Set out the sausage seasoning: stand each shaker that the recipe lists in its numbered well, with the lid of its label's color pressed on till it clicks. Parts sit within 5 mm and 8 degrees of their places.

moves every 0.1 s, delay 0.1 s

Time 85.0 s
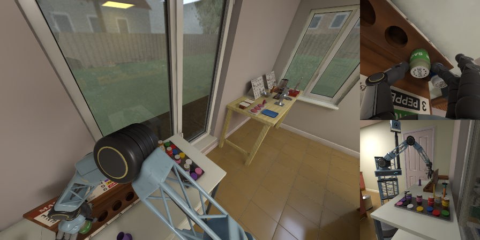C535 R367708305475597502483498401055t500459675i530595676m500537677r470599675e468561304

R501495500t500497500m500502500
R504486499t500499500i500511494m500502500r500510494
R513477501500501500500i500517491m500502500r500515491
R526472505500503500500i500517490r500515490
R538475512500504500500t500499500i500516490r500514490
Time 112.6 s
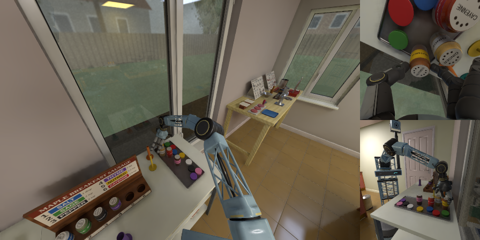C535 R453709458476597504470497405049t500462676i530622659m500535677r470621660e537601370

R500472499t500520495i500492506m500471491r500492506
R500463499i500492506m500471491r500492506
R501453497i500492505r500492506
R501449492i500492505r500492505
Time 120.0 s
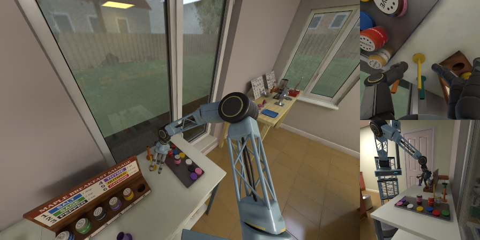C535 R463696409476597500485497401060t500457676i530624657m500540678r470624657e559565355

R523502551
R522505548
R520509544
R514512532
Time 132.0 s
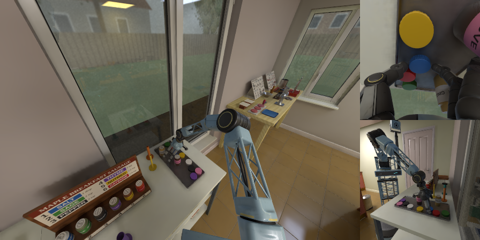C535 R487726445474595516441497419059t500458675i530622659m500540678r470625657e563587367

hold
Rt500501500i500503497m500499500
R500501500t500504500m500495500
hold
Rt500504500i500503497m500495500
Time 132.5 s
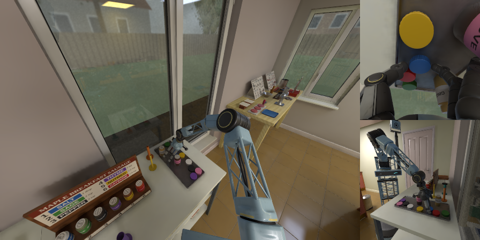C535 R487726446474595516441497419056t500458675i530621660m500538678r470625657e562587367

Rt500504500m500495500
Rt500502500i500503497m500497500r500499501
Rt500505499i500500499m500493498r500494505
R499500500t500506499i500495504m500492498r500493506
R499491499t500507499i500493505m500491498r500492506
R499480499i500494504r500492506
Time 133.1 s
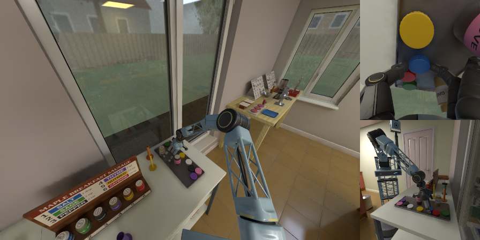C535 R487726445474595516442497419052t500460675i530615665m500535678r470619661e562586366

R499464497i500496503r500492506
R498454493r500492505
R494448487500499500500i500502499r500492505
R490449480500498500500i500501499r500492505
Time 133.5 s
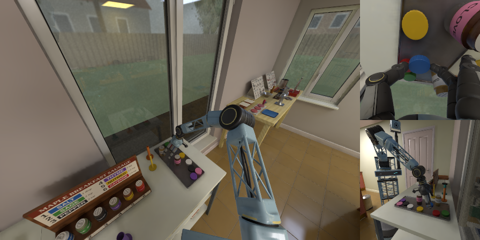C535 R486711443474595516442497419051t500460676i530608670m500535678r470609668e564574360

R486455472499497500500r500492505
R481462464499497500500r500492505
R478473457499496500500i500497502r500493504
R476481453499495500500i500495503
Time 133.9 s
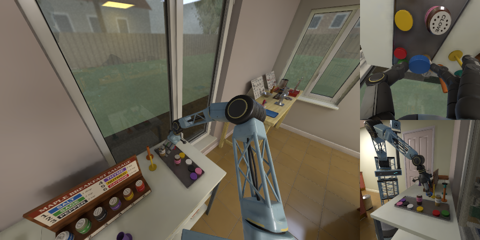C535 R479693431473595515445497417051t500460676i530608670m500535678r470600674e563559351

R475491451499495500500
R474496450500496500500
R472499450500496500500
R471500450499496500500i500498501r500499500
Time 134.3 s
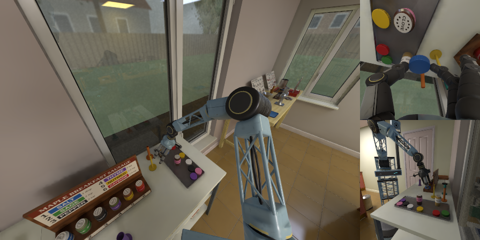C535 R470689413472595514450497414051t500460676i530603673m500535678r470597676e558552345

R470501452499496500500
R468500453499496500500
R466499453499496500500i500498501r500498500
R466499454499497500500
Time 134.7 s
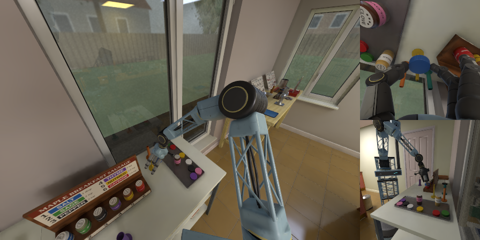C535 R455689390472595511455497411051t500460676i530602674m500535678r470596676e546544338

R465500456500497500500
R464500456500497500500
R463500456499497500500
R462500457
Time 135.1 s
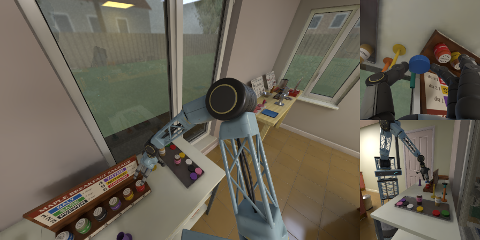C535 R441690371471595510459497409051t500460676i530601674m500535678r470594676e533541331

R462500459500498500500
R461500458500498500500
R460499459500498500500
R460499460500498500500
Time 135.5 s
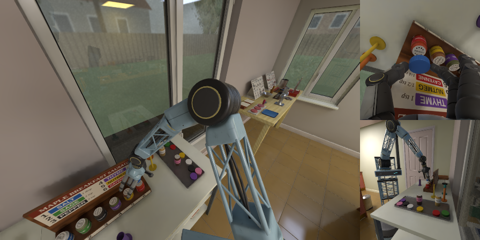C535 R426690356471595509461497408051t500460676i530601674m500535678r470594676e522539326

R459500460500498500500
R459500461500498500500
R459500461
R459500462500499500500e465504478
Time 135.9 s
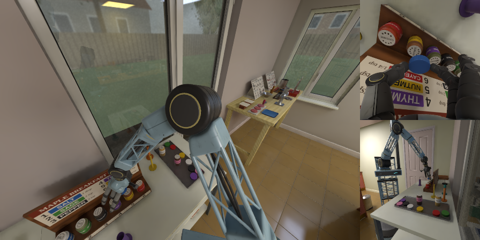C535 R409690340471595508463497407051t500460676i530601674m500535678r470594676e507540318

R457500462
R456499462500499501500
R457499463
R458500464500499500500
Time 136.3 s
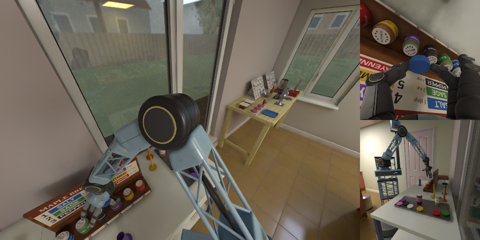C535 R389690322471595508464497407051t500460676i530601674m500535678r470594676e490543308

R457500463
R456500463500499501500
R457500463501499501500
R457500464
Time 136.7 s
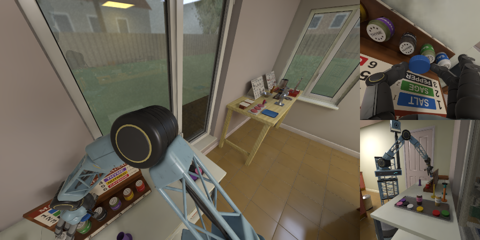C535 R371690307471595507465497406051t500460676i530601674m500535678r470594676e477549301

R460502466500499500500
R464504470
R474506479500499501500
R485507486
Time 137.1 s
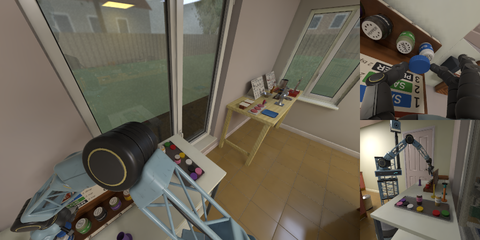C535 R356691294471596507466497406051t500460676i530601674m500535678r470594676e468555296

R494504494
hold
R500499500
hold
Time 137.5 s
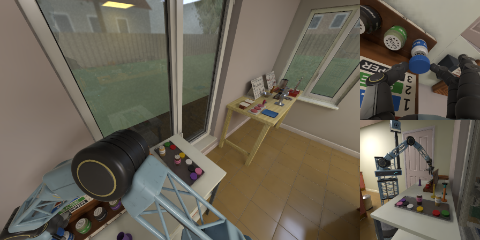C535 R352693291471595507467497406051t500460676i530601674m500535678r470594676e465558294

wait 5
R501499500
hold
hold
hold
R501508500
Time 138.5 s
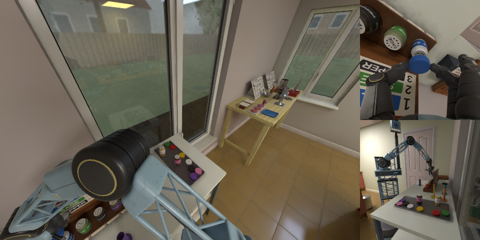C535 R352693291470595507467497406051t500460676i530601674m500535678r470594676e465558294

R501516500
R501519499501500499500
R500516499
R501513500
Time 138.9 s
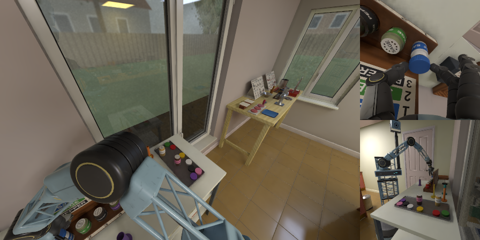C535 R352699290471595508467498406051t500460676i530601674m500535678r470594676e462561293

R501512501
R500511500
R500510499
R501506499
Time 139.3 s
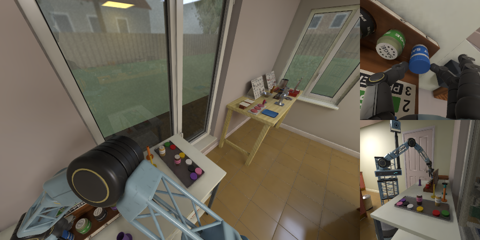C535 R352703291471595508467498406051t500461676i530601674m500535677r470594676e460563293

hold
hold
hold
R501505500t500509498m500489498r500503499
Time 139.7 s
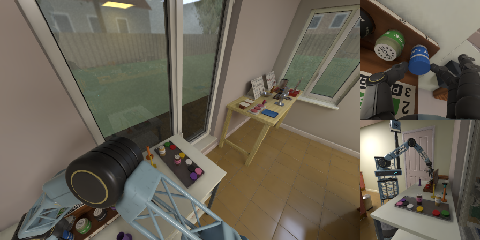C535 R352704291471595508467498406051t500461675i530601674m500534677r470594676e460563293

R501506500t500516496i500502498m500477494r500506498
R501509500t500525493i500501499m500465488r500505498
R501513500t500525493i500499500m500464487r500501500
R501515500t500525493i500496502m500464487r500497501
R501518500i500495502m500463487
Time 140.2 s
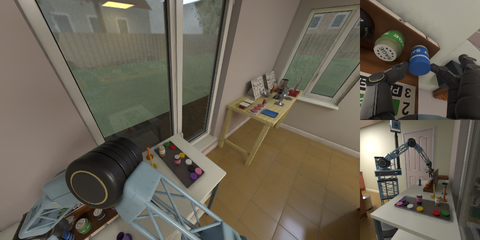C535 R351704291471595508467498406048t500462675i530601673m500534676r470599674e459564293

R501518499i500495502r500497501
R501518500
R501517500
R501512500
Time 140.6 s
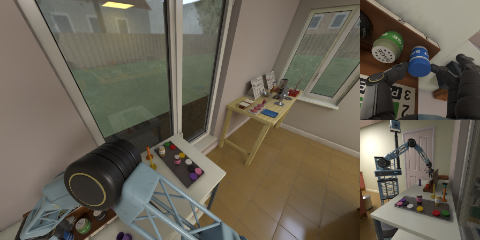C535 R351706291470595508467498406048t500462675i530595676m500533676r470596676e458565292

R501506500
R501499500
R501492500
R501487500
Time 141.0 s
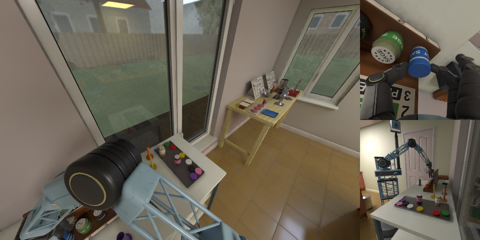C535 R352706291471595508467498406048t500462675i530595676m500533676r470596676e459564292

R501488500
R501494500
hold
hold
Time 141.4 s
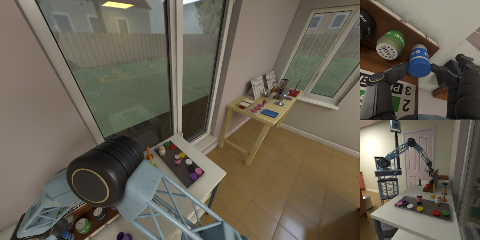C535 R352702291471595508467498406048t500462675i530595676m500533677r470596676e461563293

hold
R500507500t500519495m500472491
R500514500t500506499m500490498
R500512500t500499500m500500501
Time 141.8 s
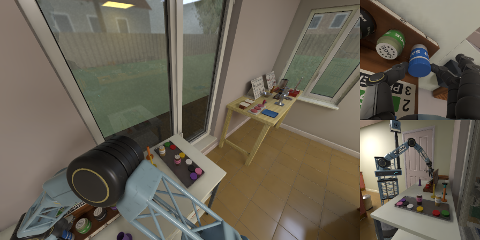C535 R352704291471595508467498406049t500462675i530595676m500534677r470596676e459564293

R501504500m500501500
hold
Rt500500499m500501500
Rt500498500m500502500
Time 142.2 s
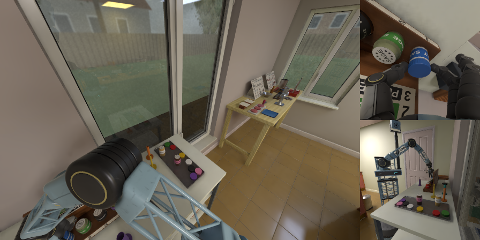C535 R352706291471595508467498406053t500460675i530595676m500535677r470596676e459565293

hold
R501497500t500498500
R503489499
R509479500i500504498m500501500r500504498
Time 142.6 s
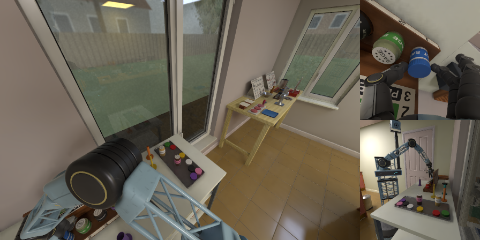C535 R353705291471595508467498406056t500458675i530595676m500537677r470596676e460563293

R520470506500501500500t500500501i500515492m500502500r500515492
R530468514i500520488m500503501r500517491
R538474523499501500500i500519488r500516490
R543483529499501499500i500515489r500514490
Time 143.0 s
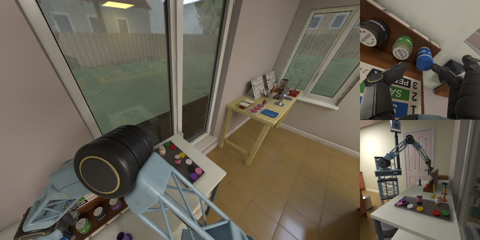C535 R361694294471595509466498406059t500457675i530611667m500539678r470610668e468555294

R545491534500502499500r500512491
R544495535500502499500i500506495r500509493
R544497535i500504497
R544499536499501499500
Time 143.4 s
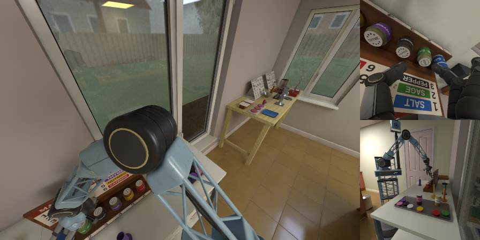C535 R380690308471595509464498407059t500458676i530623658m500540678r470624658e481545300

R544500537499502499500
R543500537
R542500537500502499500
R542500537500502499500
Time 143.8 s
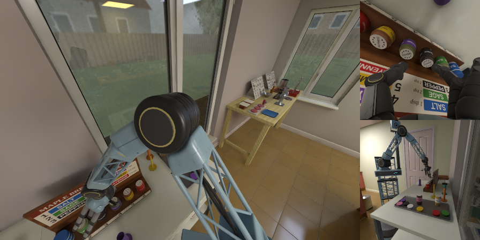C535 R400690325472596509462498408059t500458676i530625657m500540678r470624657e497539309

R541500538500503499500
R541499539499503499500
R540500540499503499500
R539500541500502499500
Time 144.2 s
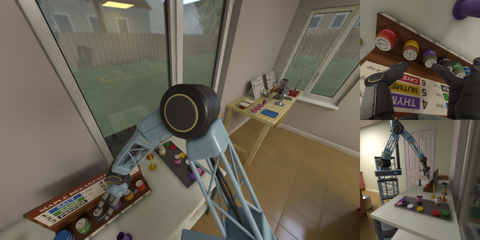C535 R415690339473596509459497409059t500458676i530625657m500540678r470624657e507538315

R539501541500503499500
R538500541499503499500
R537500543499504499500
R536500545500504499500
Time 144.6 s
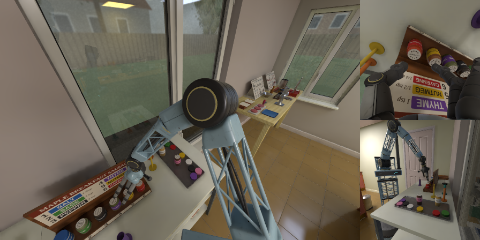C535 R431690356475596510455497411059t500458676i530625657m500540678r470624657e520538323

R533500544500504499500
R533500545500504498500
R532500546499505498500
R530500547499505499500
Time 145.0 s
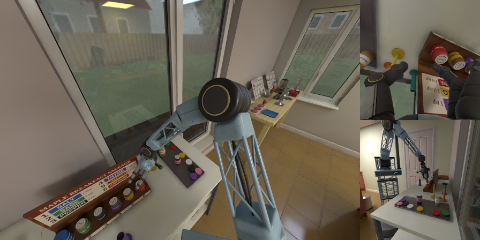C535 R445690375477597511450498414059t500458676i530625657m500540678r470624657e531540330

R528499548500505499500
R528500549500506499500
R525500551499507499500
R523501552499507498500
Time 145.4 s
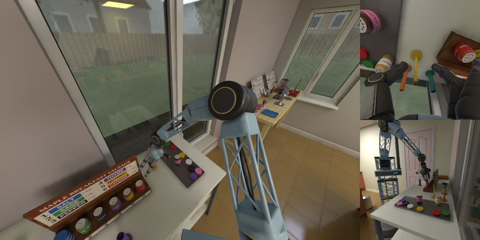C535 R458690398479597511442497419059t500458676i530625657m500540678r470624657e543547340

R520500552499507498500e505517516
R517500552499507498500
R514499554500508498500
R512500556500509498500
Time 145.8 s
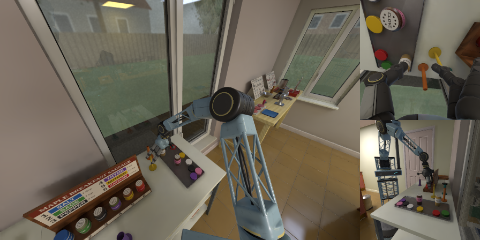C535 R466690420483598510434497425059t500458676i530625657m500540678r470624657e545555348

R508500555499509498500
R504501555499509499500
R501502556499510499500
R500505556499510498500
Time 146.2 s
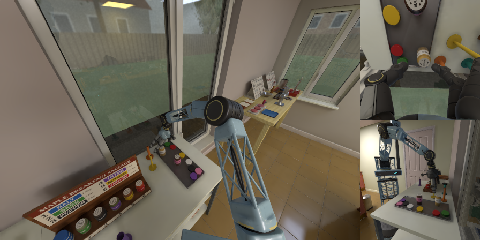C535 R468690444486599510424496435059t500458676i530625657m500540678r470624657e541569357

R498512554499510498500
R497522549499509498500
R498535541500507499500
R499544531500506499500
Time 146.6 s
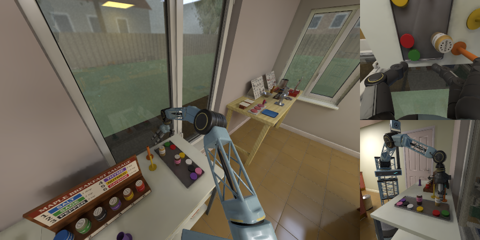C535 R468699464490599508417496445059t500458676i530625657m500540678r470624657e532591366

R499547520
R499543511501502500500
R499532504
R500520501
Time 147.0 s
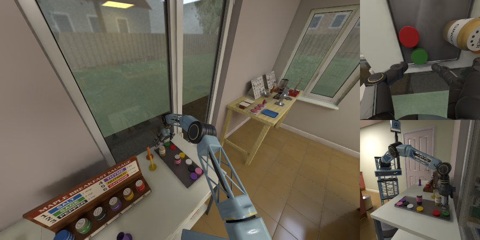C535 R467716470491599508414496448059t500458676i530625657m500540678r470624657e528607370

R500509500
hold
hold
R501499499
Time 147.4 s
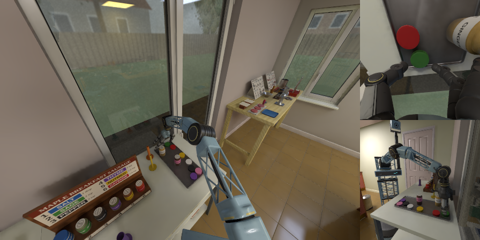C535 R467718470491599509415496448059t500458676i530625657m500540678r470624657e528608370

hold
hold
R500508500
R500516499
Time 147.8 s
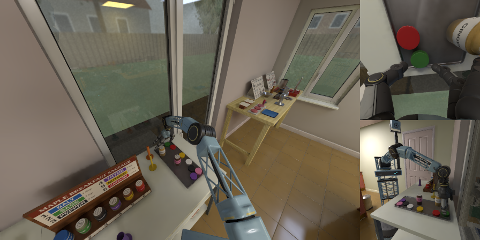C535 R467719470491599509415496448059t500458676i530625657m500540678r470624657e528609371

R500520499
R500516500
R500509500
hold
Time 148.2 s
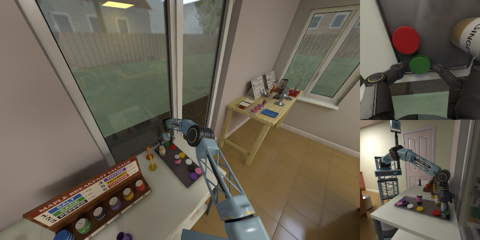C535 R467726470491599508415496448059t500458676i530625657m500540678r470624657e527613371

hold
hold
Rt500503500m500496500
R501501500t500505500m500495500
Rm500495500
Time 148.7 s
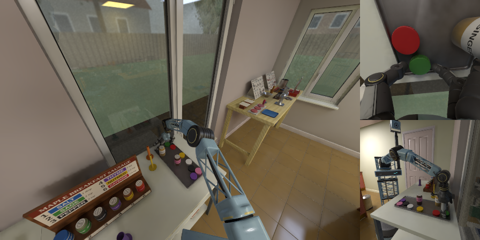C535 R467726470491599509415496448055t500459676i530625657m500538678r470624657e527613371

Rt500505500m500495500
R500500499t500501500m500496499
Rt500504499i500496503m500492498r500497502
R500499500t500505499i500493506m500490498r500493506
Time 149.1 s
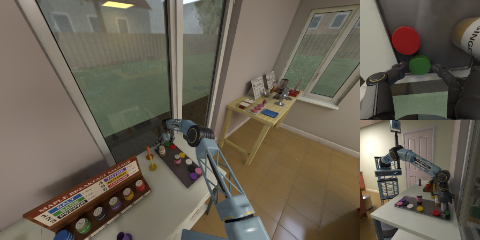C535 R467726470491599509415497448052t500460676i530624658m500536678r470624658e527613371

R500493500t500507499i500493506r500493506
R500484500i500492506r500492506
R500471499i500492506r500492506
R500462498i500492506r500492506
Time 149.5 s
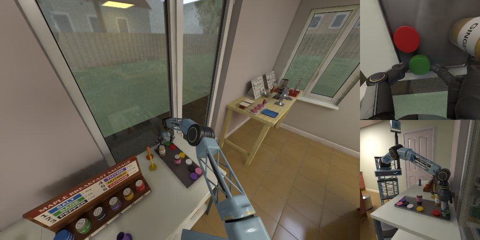C535 R467720470491599509415496448051t500461676i530614665m500535678r470614666e528609370

R500453494500499500500i500492505r500492505
R499449489500497500500i500492505r500492505
R498447482500495500500i500493504r500493504
R497451475499494500500i500492504r500493504
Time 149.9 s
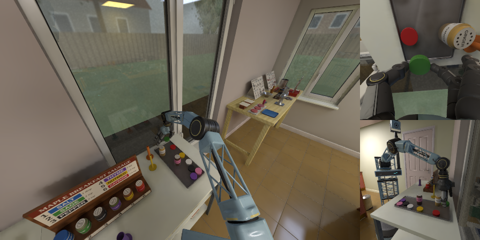C535 R467702467490599509416497446051t500461676i530606671m500536678r470606671e530597368

R497458466499492500500
R497466458499490500500i500494503r500495502
R496476451499489500500i500494502
R494484447499488500500r500497501
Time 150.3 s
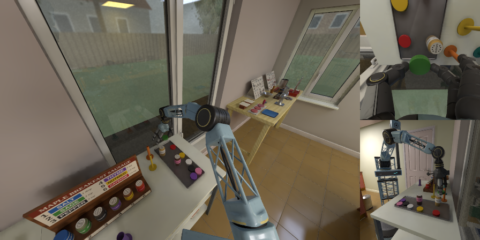C535 R465685449489599508425497434051t500461676i530597675m500536678r470598675e536572358

R494493445499487499500i500497501r500496502
R493497445499486500500
R491500445499487500500e510476485
R489500446499488500500
